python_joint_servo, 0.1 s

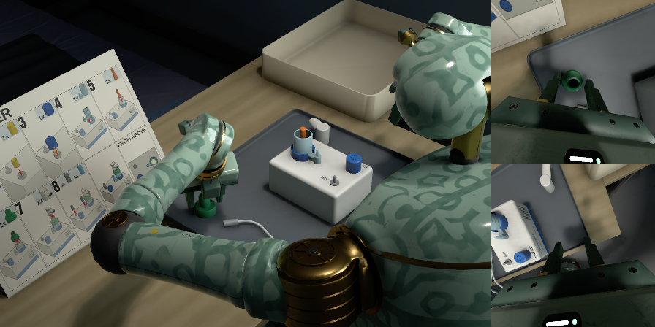R joints 103 57 -77 120 -136 108 19, 532 -239 150, 34 5 -94, 15 -99 0, 40. L joints 94 38 -84 97 -141 89 21, 623 160 39, 36 -9 -93, -25 -97 0, 46. Torso joints 193. Base. Camera -493 667 1053, 70 -38 -61, -49 -87 -2
right.servo_j([1.806, 0.999, -1.340, 2.099, -2.372, 1.881, 0.335])
right.gripper.move(0.040)
left.servo_j([1.633, 0.660, -1.469, 1.697, -2.469, 1.549, 0.363])
left.gripper.move(0.046)
torso.move(0.193)
base.move(0.000, 0.000, 0.000)

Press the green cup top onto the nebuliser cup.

left.servo_j([1.634, 0.659, -1.468, 1.694, -2.467, 1.549, 0.361])
left.gripper.move(0.006)
